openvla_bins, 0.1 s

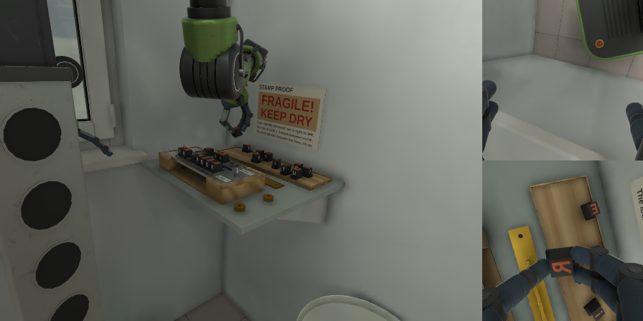R -13 -111 929, 6 77 64, 84 -39 39, 19, tips 0 -20 145, 12 16 147, -12 17 147. L -429 10 736, 19 82 53, -67 51 -54, 126, tips 0 75 145, 12 -74 147, -12 -74 147. Base. Camera 309, 4 -95 -31

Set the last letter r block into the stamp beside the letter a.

127 130 121 135 106 106 9 128 128 128 128 128 128 128 128 128 128 128 128 128 128 128 255 128 128 128 128 128 128 128 128 128 128 128 128
